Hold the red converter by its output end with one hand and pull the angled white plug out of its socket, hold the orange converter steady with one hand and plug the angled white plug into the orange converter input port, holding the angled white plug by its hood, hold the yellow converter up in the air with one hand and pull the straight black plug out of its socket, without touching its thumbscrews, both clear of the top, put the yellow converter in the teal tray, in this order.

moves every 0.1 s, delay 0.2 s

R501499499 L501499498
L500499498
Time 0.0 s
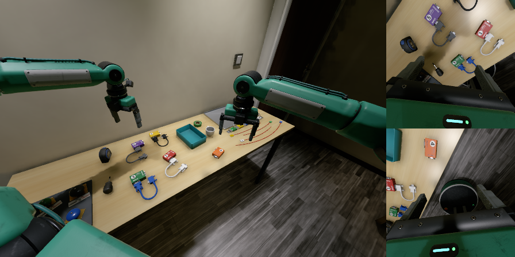C537 R543593359500600499594500466110e612547297 L427588376500600500594500467110e367520305

R500499498 L498499498500499500500
R500499498 L494500499
L489501498500497499500
L485503498501496499500e493506494
L481504497501495499500e491507491
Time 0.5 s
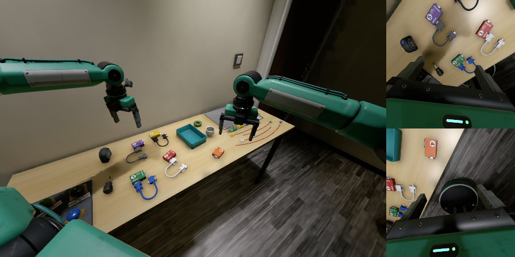C537 R543593359500600499594500466110e612547297 L426589376500600500595500468110e367521305

L479506496500495499500e489510490
L477509495499494498500e487516490
L475512495499493497500e486518488
L475516494499493497500e486521488
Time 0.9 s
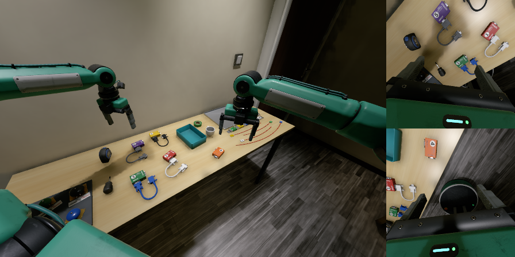C537 R543593359500600499594500466110e612547297 L419591375502600500597498474110e362525300

L478519492499493497500e485525487
L480523492499494496500e486529489
L484526492498494495500
L489530491497495495500
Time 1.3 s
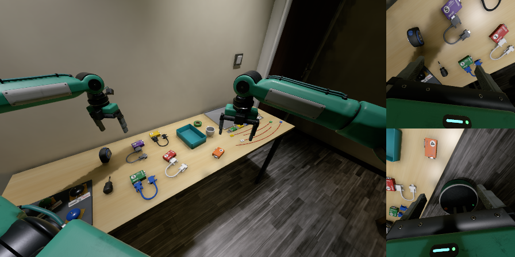C537 R543593359500600499594500466110e612547297 L409598373507600499598493484110e355535295

L496534491496496495500e493537497
L503536492496497495500e495543500
L511536493497499494500e498545505
L516533496497501495500e501546508
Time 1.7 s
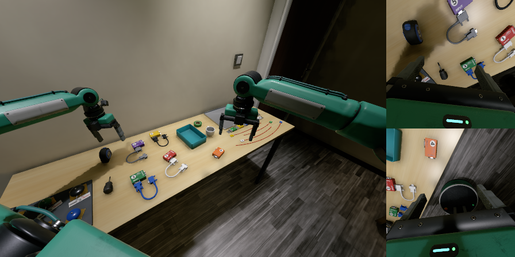C537 R544593359500600499594500466110e612547297 L404610371515599496598485491110e351550291

L519529498498503496500e505546510
L524522503499504497500e509540515
L529523504499505497500e512538518
L533518507500507498500e516534523
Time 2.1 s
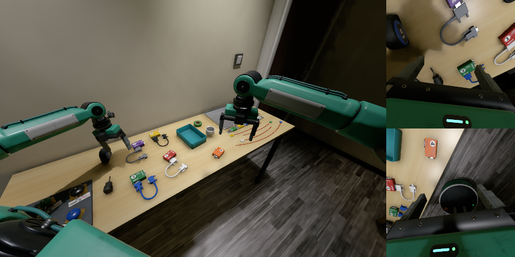C537 R544593359500600499594500466110e612547297 L410624370522597492597477492110e351566293

L536516507500508499500e519530526
L539512508500509500500e521524528
L542509509501510500500e524520531
L542505509502510501500e525515531
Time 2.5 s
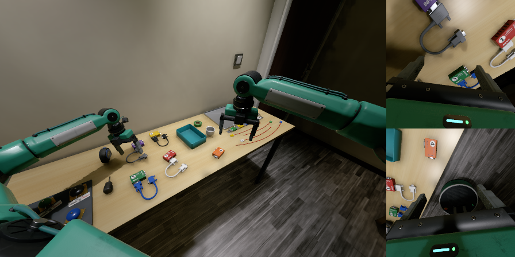C537 R544593359500600499594500466110e612547297 L423633373524596488595474483110e357580302

L541502509503510502500e526511531
L541499509503510503500e527506531
L539497509504510504500e527502530
L537494509504510504500e527498529
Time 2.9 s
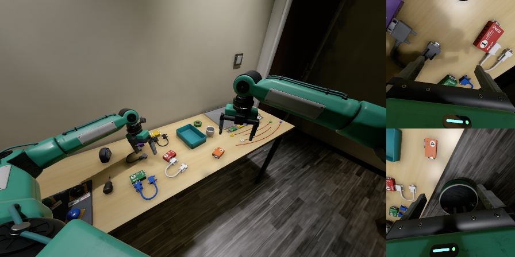C537 R543593359500600499594500466110e612547297 L440636377521597487592476469110e366586314

L534492508504510504500e526496527
L531490507505509505500e525493525
L528490507505508505500e524493522
L525489506505507505500e522490520
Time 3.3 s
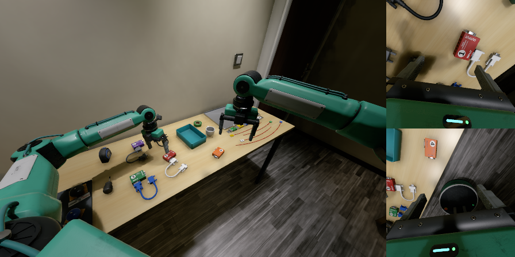C537 R543593359500600499594500466110e612547297 L455634381514598489587483455110e377585326

L521490505504507504500e521490518
L518490505504506504500e518490515
L515491504504505504500e515491512
L513492503504504503500e513493510
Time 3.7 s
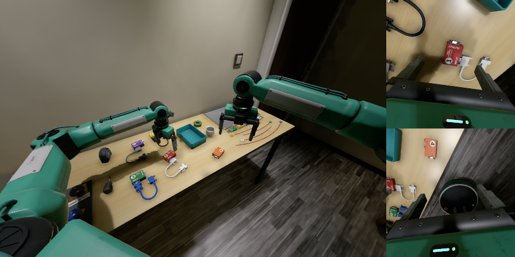C537 R543593359500600499594500466110e612547297 L465631384506600495583492444110e385581334

L509493502503503502500e511495508
L506495501e508495506
L503497500501501501500e506498504
hold
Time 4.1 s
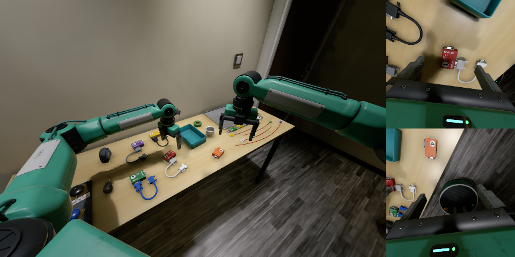C537 R543593359500600499594500466110e612547297 L470628386501600499579499439110e390578338

hold
hold
hold
hold
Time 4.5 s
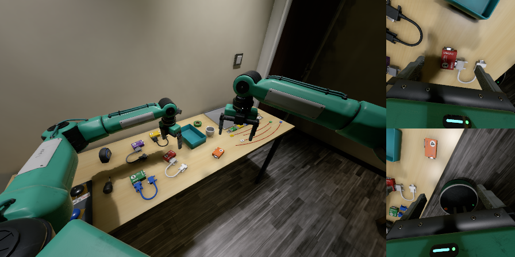C537 R543593359500600499594500466110e612547297 L471628386500600500579500438110e391577338

L501498497
hold
hold
hold
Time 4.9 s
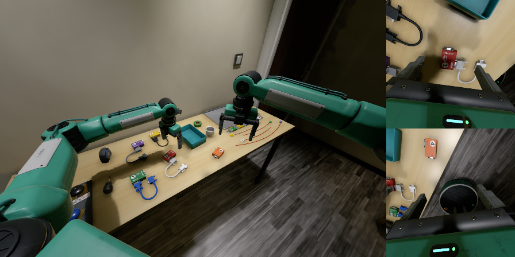C537 R543593359500600499594500466110e612547297 L471628386500600500579500438110e391577338

L500501499500500500460
L500505499500499500460
L499512499500499500462
L499519498
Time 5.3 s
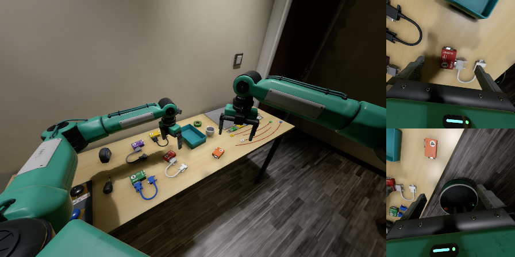C537 R543593359500600499594500466110e612547297 L471628386500600500579500438102e391577338

L498525498
L498529499
L498529499
L499526499
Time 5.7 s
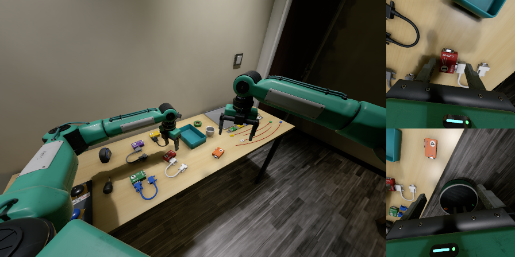C537 R543593359500600499594500466110e612547297 L470635386500600500579500439064e391580337

L499520498
L500514498
L500508499
hold
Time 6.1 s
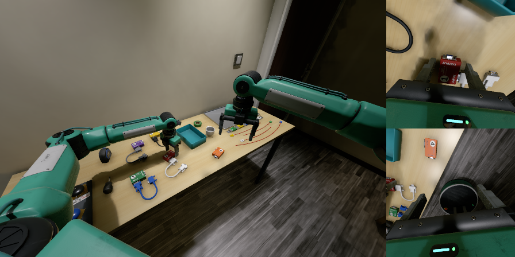C537 R543593359500600499594500466110e612547297 L470647386500600500579500439064e391585336

hold
L500499499500499500467
hold
hold
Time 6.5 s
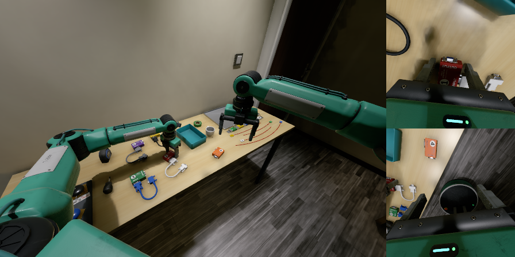C537 R543593359500600499594500466110e612547297 L470649386500600500579500439064e391586336

hold
hold
hold
R497501498501501502460 L501491498
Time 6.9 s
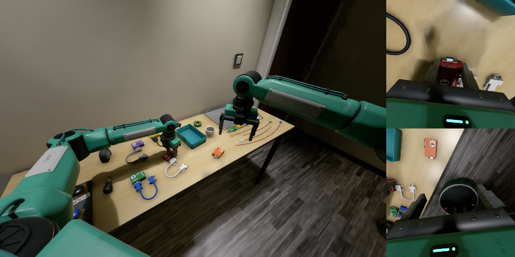C537 R543593359500600499594500466110e612547297 L469649386500600500580500440044e391586336

R492502497502502505460 L502482497500501500500e501492503
R483505496504505511460 L504468495498503498500e499487503
R475508496507507515460 L507456494495505494500e499486503
R468511495509509519468 L512455493491508490500e501490503
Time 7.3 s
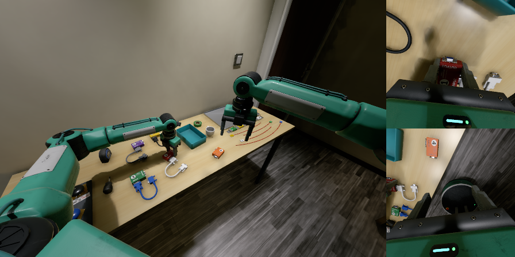C537 R542593358497600500594503465078e613548296 L470646385500600500580500439044e390584336

R462512495511510522500 L516461492488510487500e506494505
R461512496513511523500 L516472493487511487500
R461512496514511523500 L513480494488510489500
R462511496515511523500 L509488495492506493500
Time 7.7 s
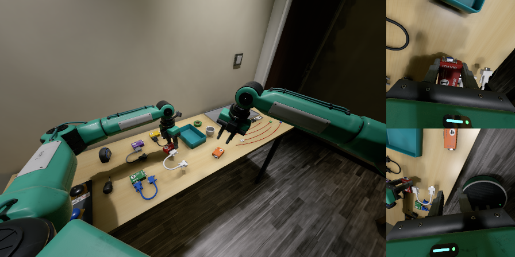C537 R529598357473595514585530456030e618557294 L474629383512599488572483432044e390579337

R461511495515511522500 L506492496495503496500
R461510495516511521500
R462509496517511521500
R465509496518510520500
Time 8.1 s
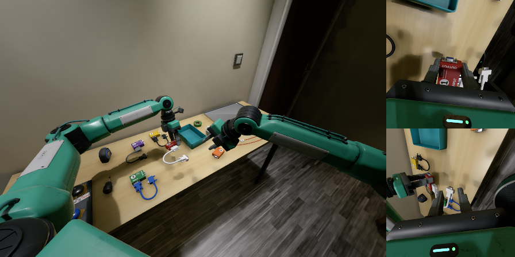C537 R512603356450578538562563453030e621571291 L478624381522594474562466429044e392580339

R467509495518510518500
R471507496516509515500e477562490
R476506499513507512500
R479506506508505507500
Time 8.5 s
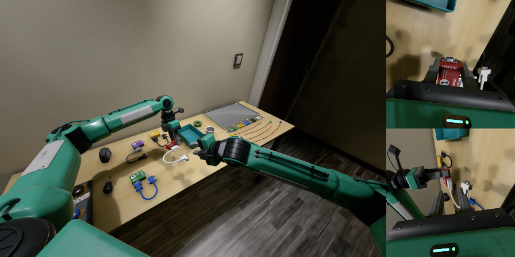C537 R497607354439550561536586464030e616594289 L478624381522594474562466429044e393580339

R481508513504503504500
R484508516
R489506513
R495503506e494498505
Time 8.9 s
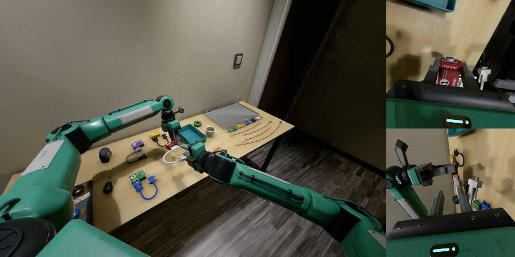C537 R487610357439535571523594473030e606610287 L478624382522594474562466429044e393580339

hold
hold
hold
hold
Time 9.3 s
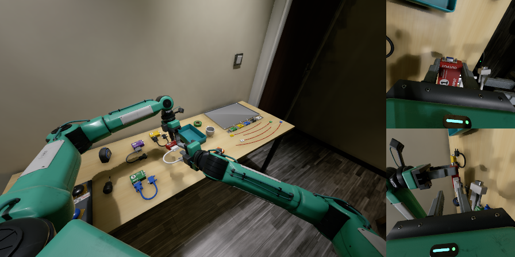C537 R485612361439534571522594474030e603611288 L478624381522594474562466429044e393580339

hold
R500498498
hold
R501498498
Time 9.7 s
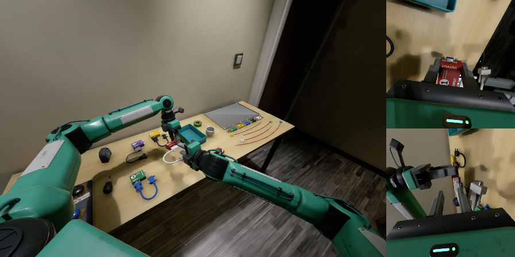C537 R485612360439534571522594474030e603611288 L478624381522594474562466429044e393580339

hold
hold
hold
R496505502
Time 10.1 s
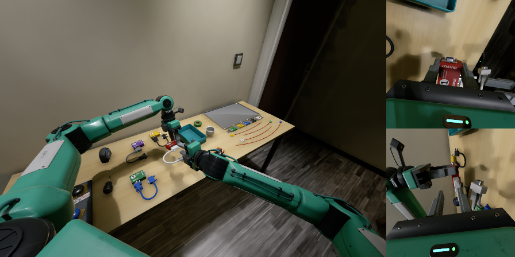C537 R485612360439534571522594474030e603611288 L478624381522594474562466429044e393580339

R492511505500499501500
R489514508500499502500
R489512510500499502500
R489510510
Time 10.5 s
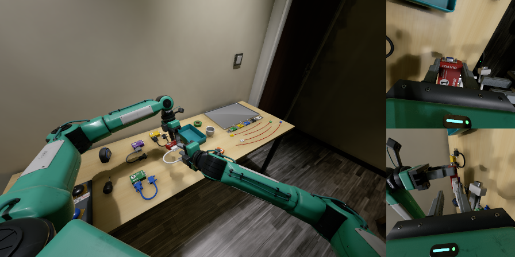C537 R483614362438534571522594474030e601612289 L478624381522594474562466429044e393580339

R490508510e488500505
R492506508e490498505
R494503506
R497502502
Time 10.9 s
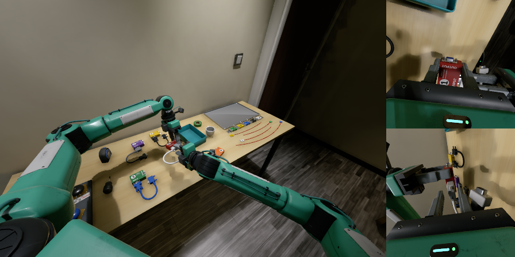C537 R478619366437533570520594474030e596615289 L478624381522594474562466429044e393580339

hold
hold
R500499499500500500470
R500499499
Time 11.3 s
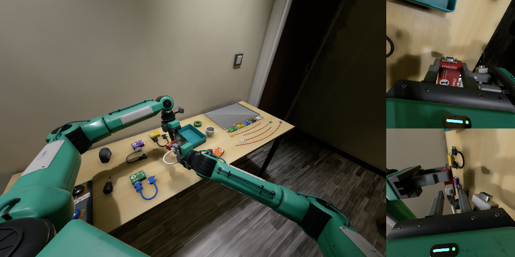C537 R476621368437533570520594474030e594615290 L478624381522594474562466429044e393580339

hold
hold
hold
hold
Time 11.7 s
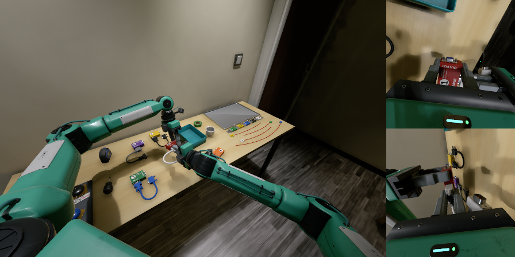C537 R476621368437533570520594474014e594615290 L478624381522594474562466429044e393580339

hold
hold
R501498498
R502498497
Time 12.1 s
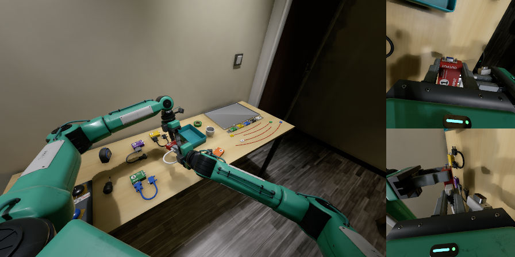C537 R476621368437533570520594474014e594615290 L478624381522594474562466429044e393580339

R504497495
R505496493
R507495491
R508495489
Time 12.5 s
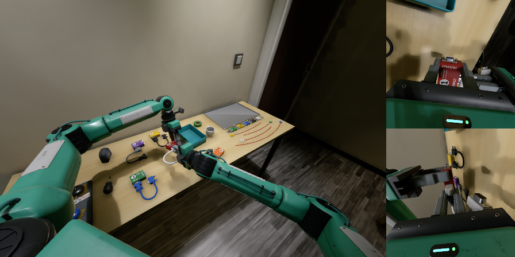C537 R477621368437533570520594474014e595615290 L479624381522594473562465429044e393580339

R509494488
R509494488
R507495492
R505496494
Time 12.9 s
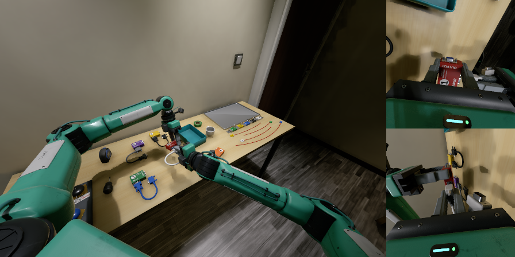C537 R479619365437533570520594474014e597615288 L478624381522594474562465429044e393580339

R503497496
R502498497
hold
R501498498
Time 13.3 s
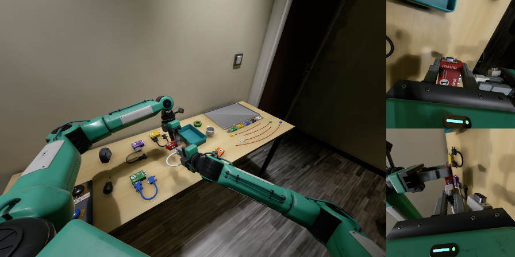C537 R481618363437533570520594474014e600615287 L478624381522594474562466429044e393580339

hold
hold
hold
R507499503e506494502 L499501500502499501500
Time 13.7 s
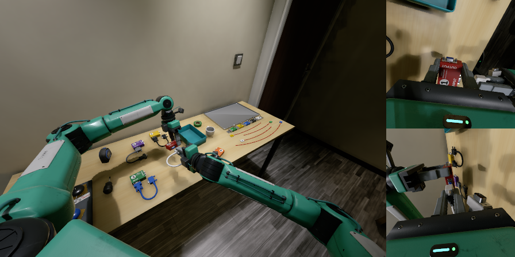C537 R481618362437533570520594474014e600615287 L478624381522594474562466429044e393580339

R514499507e512490501 L497505501504497503500
R526499514e520485499 L492511503507494507500
R534499519e524482497 L489516504510492510500
R535498519e524481497 L486520506512490512500
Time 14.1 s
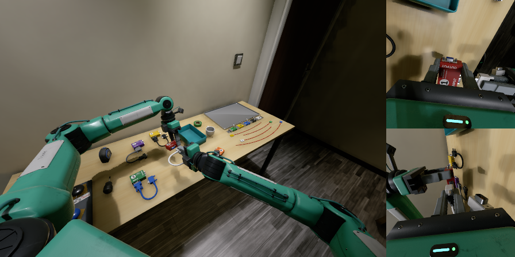C537 R484618364437533570520594474014e602613287 L478625382521595477563469429044e392580338

R528498515e518484498 L485524506512490513500
R516499508e510490500 L488525504509492511500
R507499503 L491526502507494508500
L496525501
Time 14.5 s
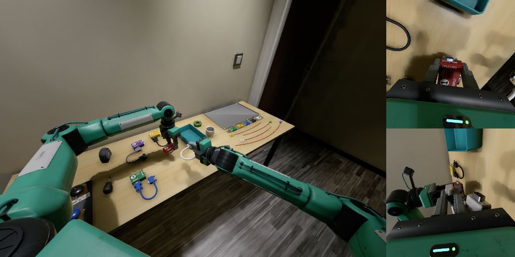C537 R497618372437533570520594474014e611607286 L472634385507600493576490435044e390580337

L498523500
R501499499501500500500 L500519499
L501512499
L501506499
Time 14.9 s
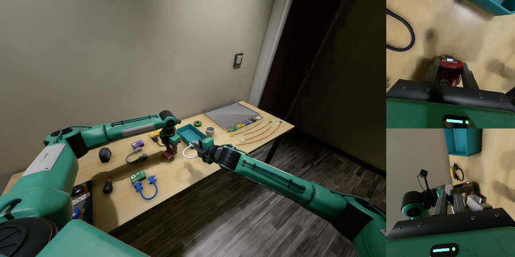C537 R498617373437533570520594474014e612605286 L469645386500600499579499439044e390583337

L501502499501499501517
hold
L501498498500500500500
hold
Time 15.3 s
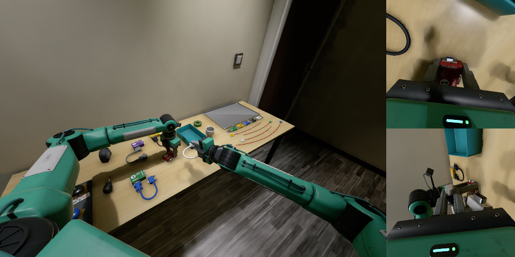C537 R498617373437533571520595474014e612606286 L469649386500600500580500440057e391585336

L500499499
hold
hold
hold
